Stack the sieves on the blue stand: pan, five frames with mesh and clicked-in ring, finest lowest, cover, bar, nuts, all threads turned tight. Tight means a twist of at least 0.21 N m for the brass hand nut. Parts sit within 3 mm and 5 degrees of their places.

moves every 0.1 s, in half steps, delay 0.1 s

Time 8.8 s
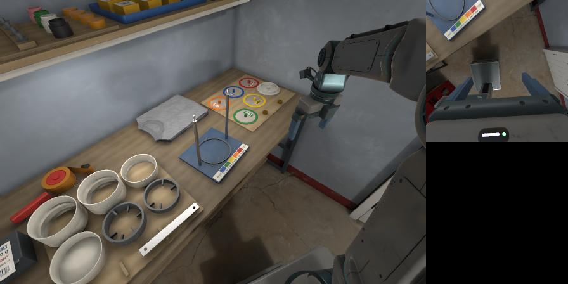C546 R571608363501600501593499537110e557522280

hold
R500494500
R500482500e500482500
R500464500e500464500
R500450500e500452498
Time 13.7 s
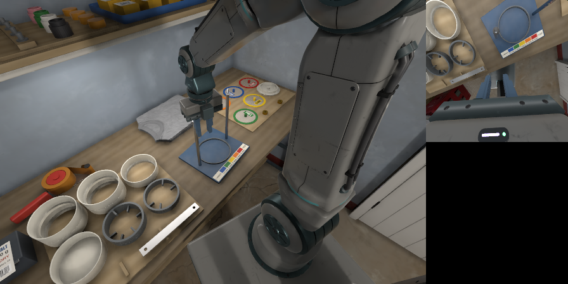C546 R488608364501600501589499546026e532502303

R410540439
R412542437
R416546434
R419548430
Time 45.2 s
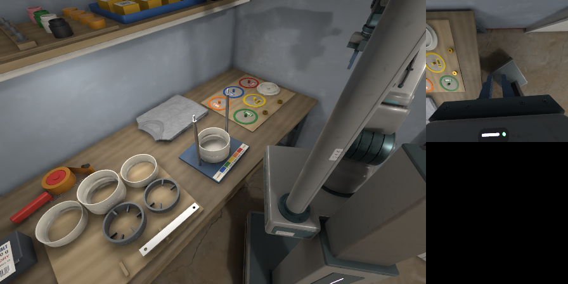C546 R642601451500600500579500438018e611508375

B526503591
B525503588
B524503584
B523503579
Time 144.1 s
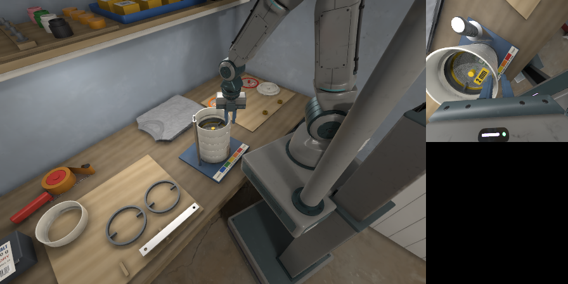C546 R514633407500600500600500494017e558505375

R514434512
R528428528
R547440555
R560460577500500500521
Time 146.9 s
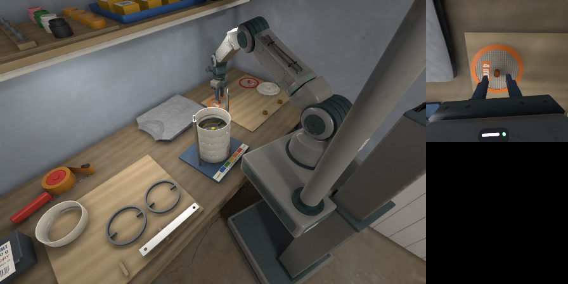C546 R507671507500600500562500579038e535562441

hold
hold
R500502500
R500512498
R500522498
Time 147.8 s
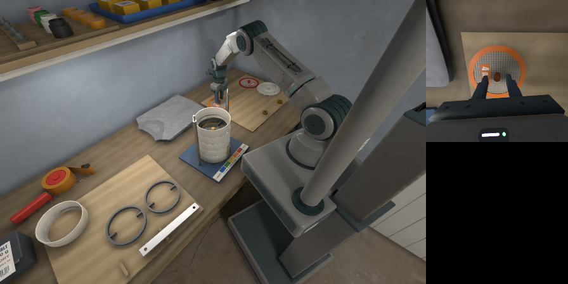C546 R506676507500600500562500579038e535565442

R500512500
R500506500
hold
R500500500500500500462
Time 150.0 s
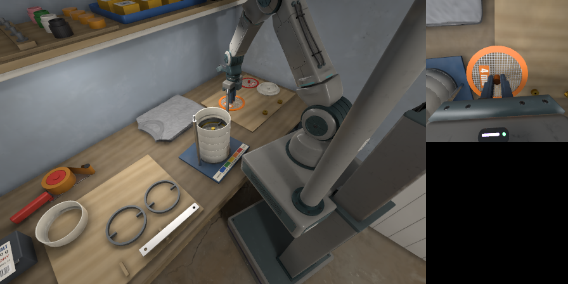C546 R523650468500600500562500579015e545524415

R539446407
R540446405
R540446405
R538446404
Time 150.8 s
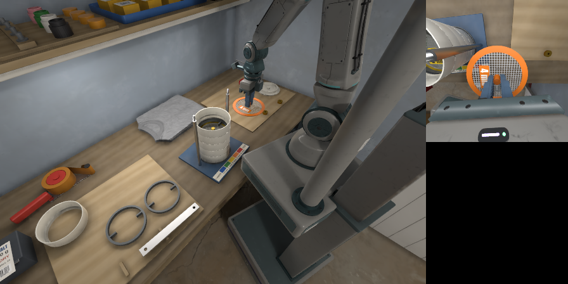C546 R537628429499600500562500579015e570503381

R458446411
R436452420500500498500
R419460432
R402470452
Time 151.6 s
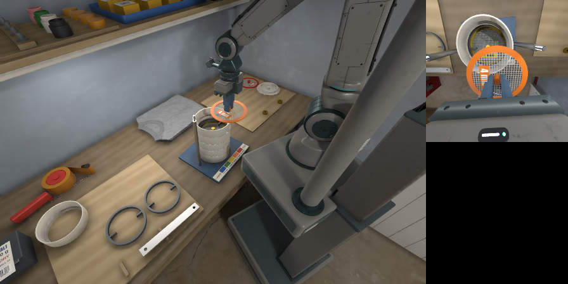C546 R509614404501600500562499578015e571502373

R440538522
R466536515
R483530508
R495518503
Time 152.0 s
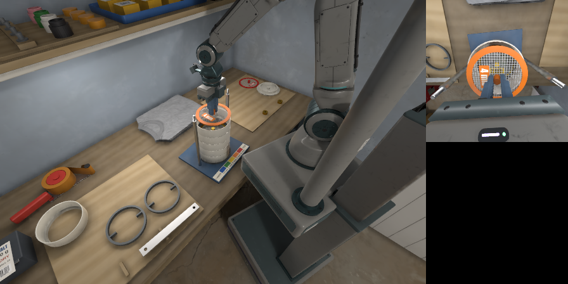C546 R496621408501600500562500578015e557506379

hold
hold
hold
R502502500
R500508500
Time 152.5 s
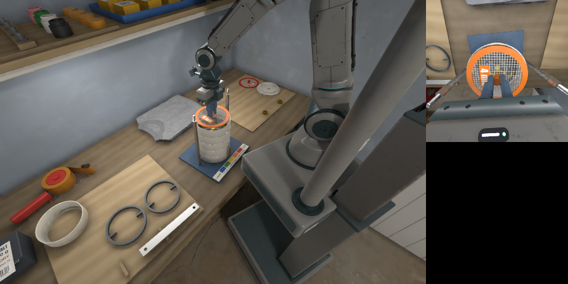C546 R496624408500600500562500578015e555506380

R500512500e490502497
R500512500
R500510498
R502510500
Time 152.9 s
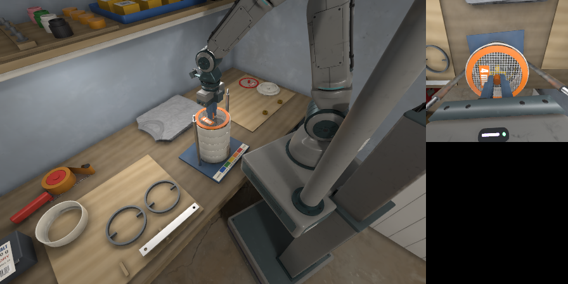C546 R496626408500600500562500578015e554507380

R500512500
R500512500
R500512500
R500512500
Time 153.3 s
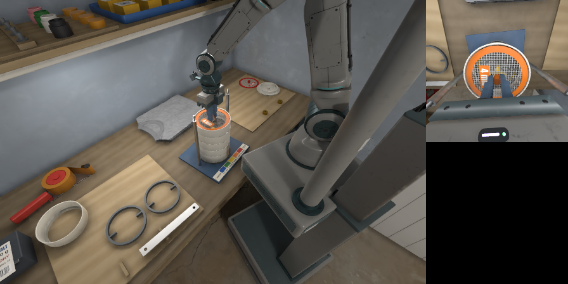C546 R496628408500600500562500578015e552508381

R500512500
R500512500
R500512500
R502512500
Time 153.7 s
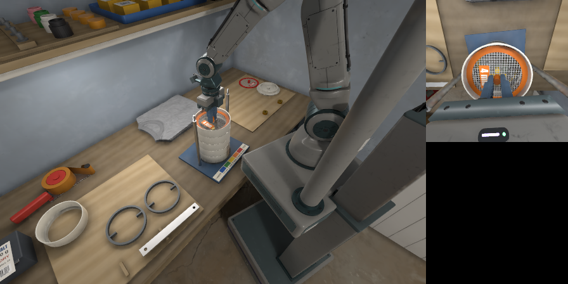C546 R496631408500600500562500578015e551508381

R502512500
R500512500
R500512500
R500512500
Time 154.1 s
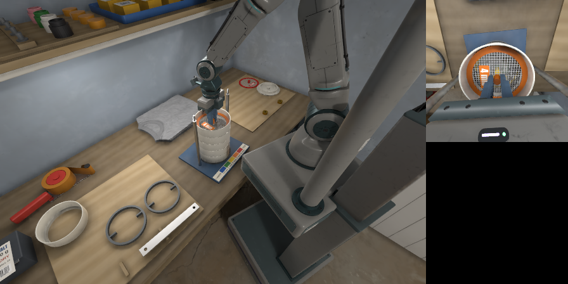C546 R496633408500600500562500578015e549509382

R502512500
R500510500
R500506500
hold
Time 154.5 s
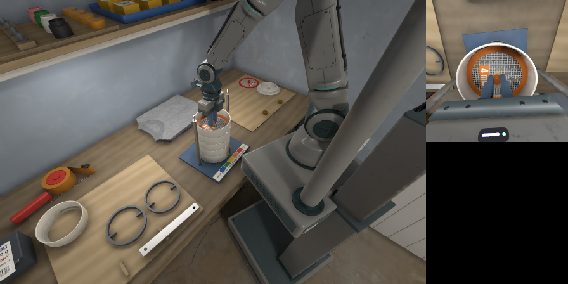C546 R496636408500600500562500579015e547510383

hold
R500502500500500500515
hold
hold
hold
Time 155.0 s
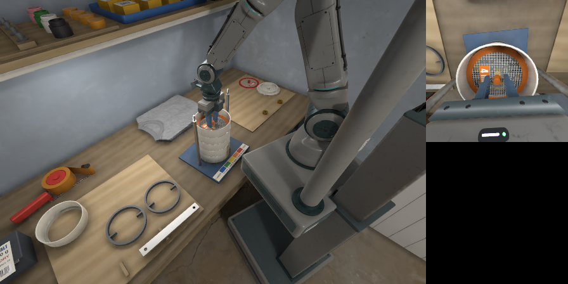C546 R496636408500600500562500578030e547510383

R500492500
R500474500
R498454500
R488434498
R469426494
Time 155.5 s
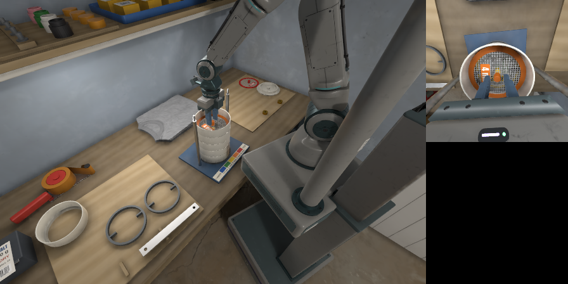C546 R496631408500600500562500578030e550508382

R438430483500502500500
R415448470500502498518
R405470454500504498500
R407492441500504500500
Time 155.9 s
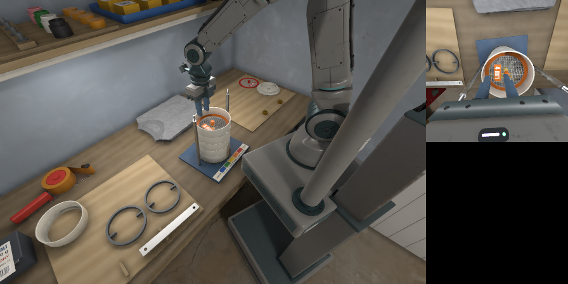C546 R485618405500600500563500578031e552508379

R417514428500504500500
R426530419500504500500
R433542416500504500500
R439546413500506502500
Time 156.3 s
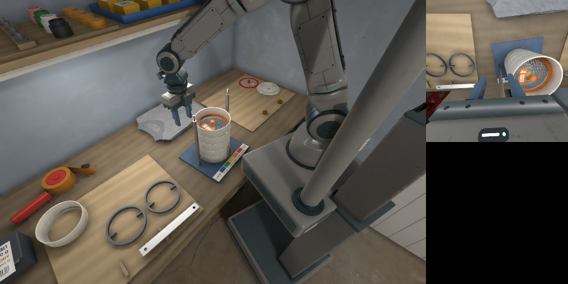C546 R468619391501600500565499576048e540513377

R445550414500506502500
R447552414500506502500
R447554414
R445554414500504500500e442546455
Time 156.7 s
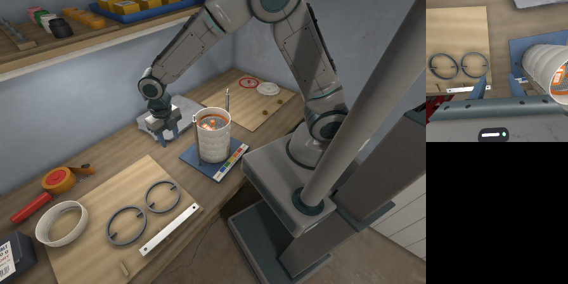C546 R456629374500600500568500573048e527520371

R443552415500504500500
R441550415500506502500
R437548418
R434548420500504502500
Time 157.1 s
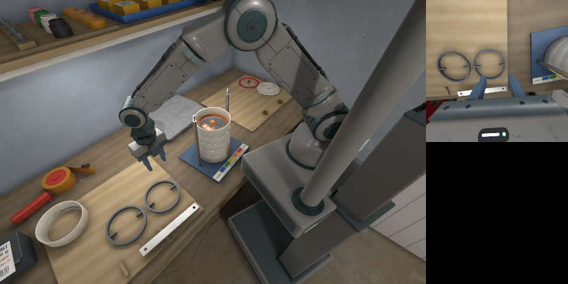C546 R444640356501600500570499571048e515530362

R434552422500504500500
R436554424
R436558426
R437560429
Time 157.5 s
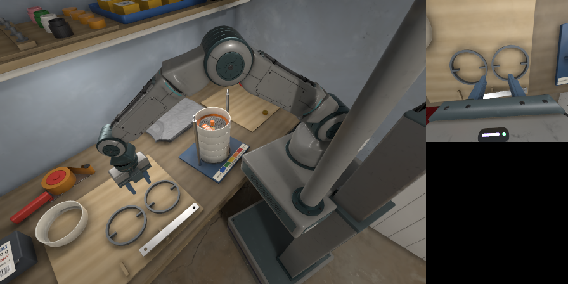C546 R431650340501600500572499569048e504545354

R443564431
R452562439
R462560452
R472554466
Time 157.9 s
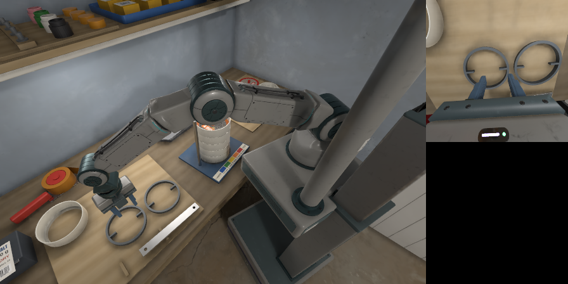C546 R419663326501600500572499569048e496566346

R482542481
R491528491
R496514497
hold
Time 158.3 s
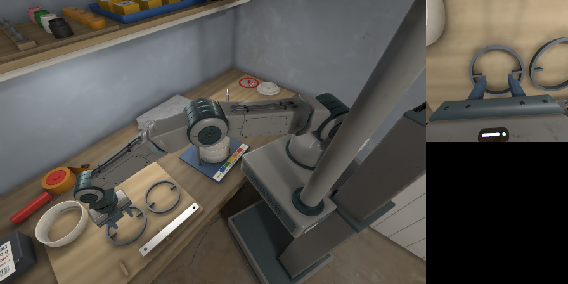C546 R415672321501600500572499569048e493578343

hold
hold
hold
R502512500
R502522500500498500500
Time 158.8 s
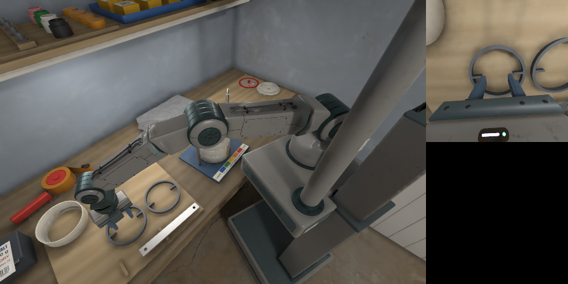C546 R415672321500600500572500569048e493579343

R502526500
R500520500
R502518502
R500516502
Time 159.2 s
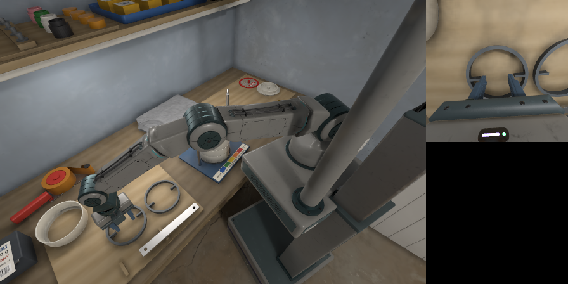C546 R415677321500600500571500570048e492582343

R500512500
R500508500500500500528
hold
hold
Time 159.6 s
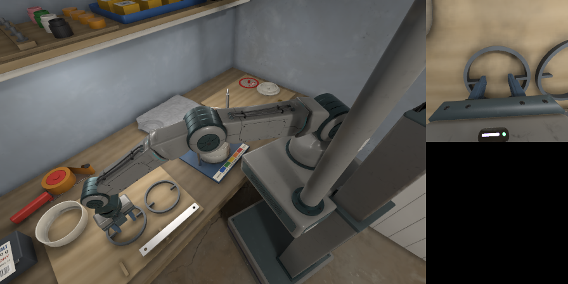C546 R415679321500600500571500570056e492584343

hold
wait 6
R502478500
R506456503
R515430510500498502500
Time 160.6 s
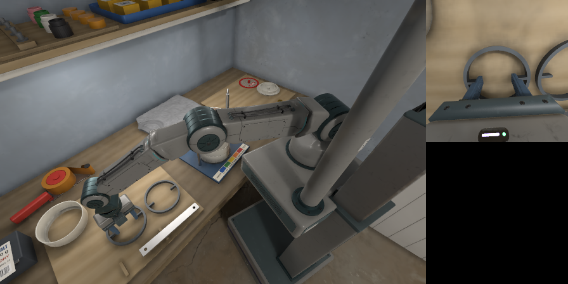C546 R415679322501600500571499570063e492583343

R532422519500496500500
R550416531500494500500
R567422542500494500500
R580430552500494500500
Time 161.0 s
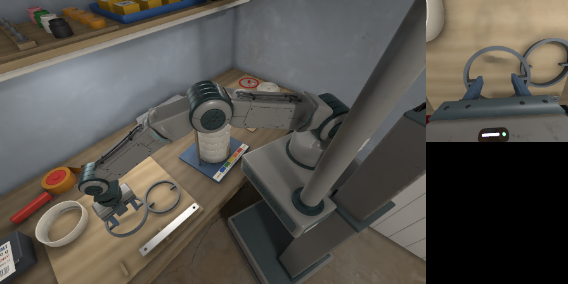C546 R421664325500600500570500572063e496564345

R586438552500492498500
R590444553500492498500
R593450555500492498500
R595454556500494498500
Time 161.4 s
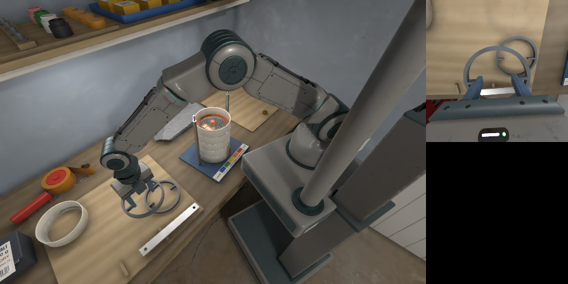C546 R437651335499600500566500575063e507541352

R595458554500494498500
R596458552500494498500
R598458552
R598458550500498500500
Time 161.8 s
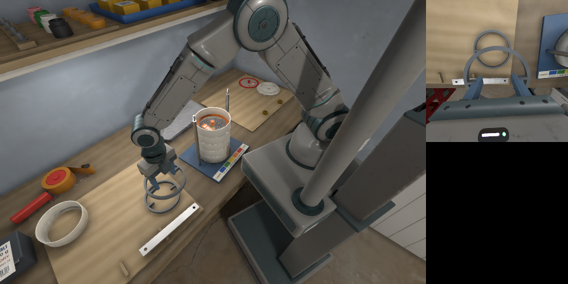C546 R456642346500600500563500578063e521525358

R598458548
R598456548
R596454548
R594452551
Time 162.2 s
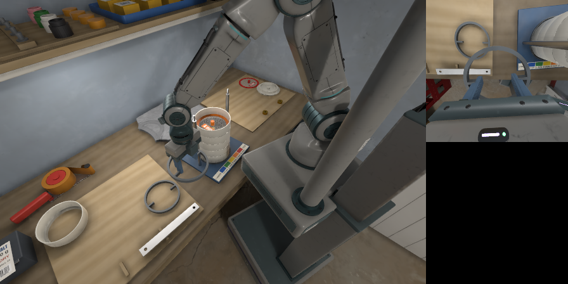C546 R476634356499600500562501579063e539512364

R589452555
R582452566
R574454577
R561458587
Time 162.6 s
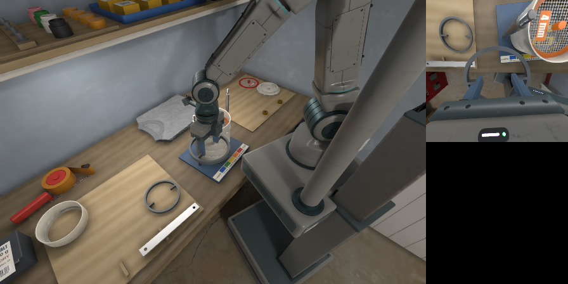C546 R495624367499600500562501579063e559504367

R547462595
R524470604
R503480609
R477498604
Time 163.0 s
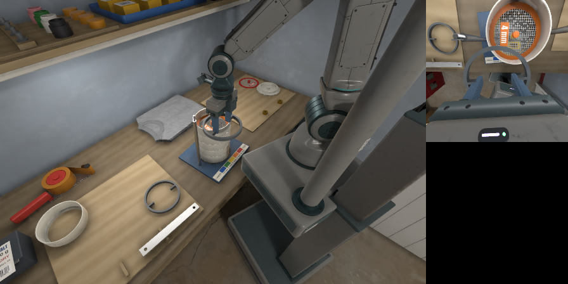C546 R505616386499600500562500579063e571502369

R461514591
R456530571500500500500
R461538551
R476538529
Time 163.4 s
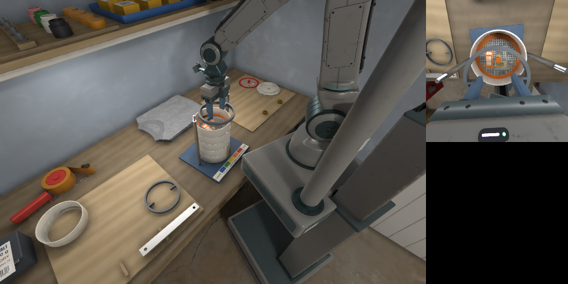C546 R499618404500600500562500579063e561504375

R488530514
R495516503
R500506500
hold
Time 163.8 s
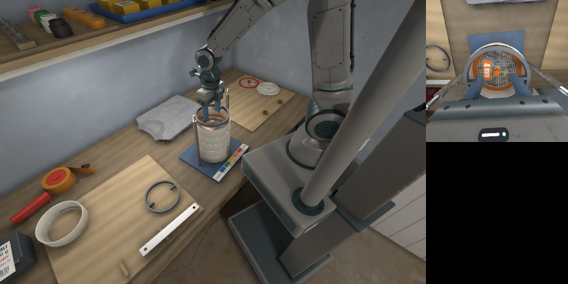C546 R496625408500600500562500579063e554507379

hold
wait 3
R500500500
R500506500
R500510500
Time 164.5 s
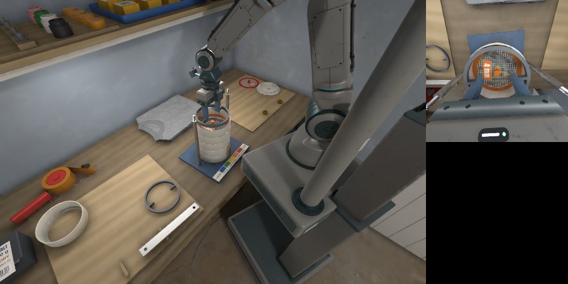C546 R496625408500600500562500579063e554507378

R500512500
R500512500
R502512500
R500510500
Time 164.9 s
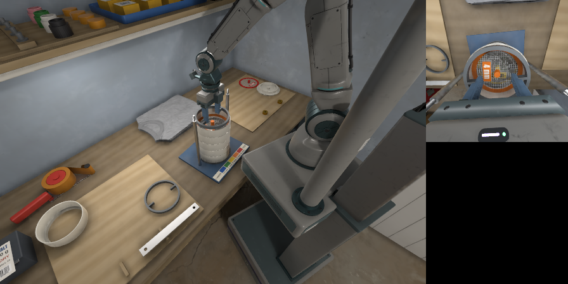C546 R496627408500600500562500579063e552507379

hold
R500500500
hold
hold
hold
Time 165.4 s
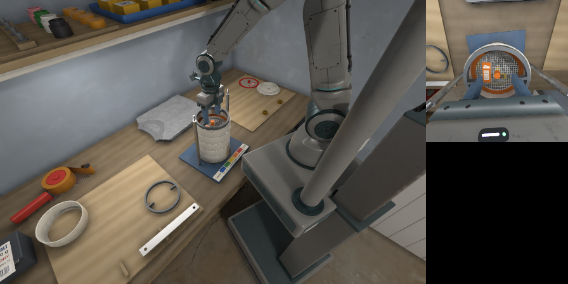C546 R496628408500600500562500579063e551508379

R500512500
R500524500e480508499
R500530500
R500524500
R502518500
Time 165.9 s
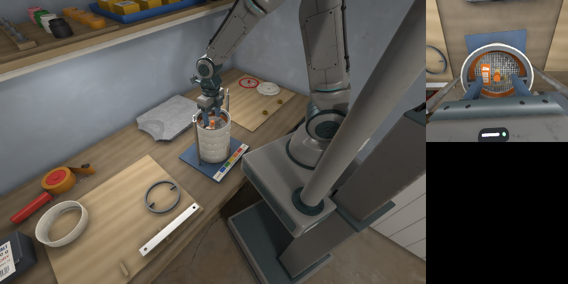C546 R495632408500600500562500579063e548509379

R502514500
R500514500
R500516500
R500520500
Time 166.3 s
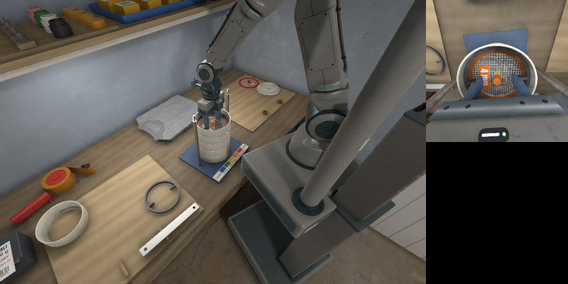C546 R496635408500600500562500579063e546510380

R500524500
R500524500
R500522500
R502514500
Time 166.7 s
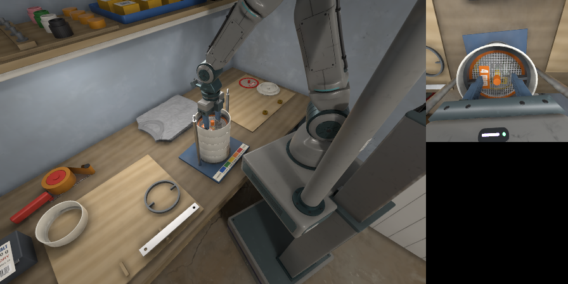C546 R496636408500600501562500579063e545510381

R504504499
R504502499
R502500498498500500490
R500500500498500500490
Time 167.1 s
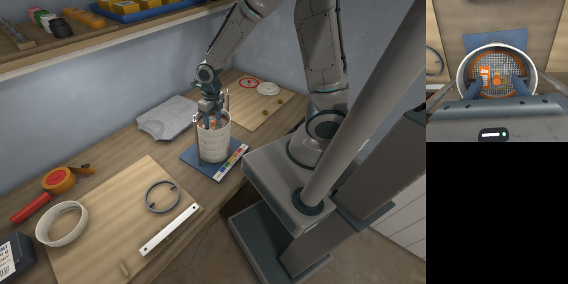C546 R496635408500600501562499579063e546510380

R500500500498500502491
R500498500500500502497
hold
hold
